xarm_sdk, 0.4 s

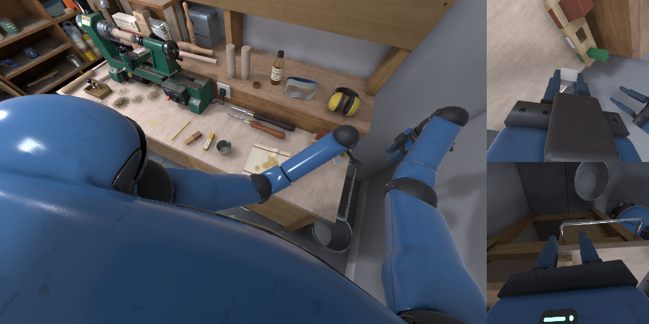R 700 -374 299, 0 1 -100, -99 -12 0, 41. L 610 -157 299, 45 -20 -87, 57 -69 45, 29. Base. Camera 88 29 902, 43 22 -88, 46 -89 0
right.set_servo_cartesian([700.5, -373.6, 298.7, 180.0, 0.4, -83.2])
right.set_gripper_position(370)
left.set_servo_cartesian([610.2, -156.7, 298.9, 152.6, -11.2, 45.0])
left.set_gripper_position(263)
base.move(0.0, 0.0, 0.0)

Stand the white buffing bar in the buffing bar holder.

right.set_servo_cartesian([700.7, -373.6, 298.9, 180.1, 0.4, -83.3])
left.set_servo_cartesian([630.5, -154.8, 309.6, 156.7, -24.5, 33.9])
left.set_gripper_position(1)
base.move(-0.1, -0.1, 0.0)
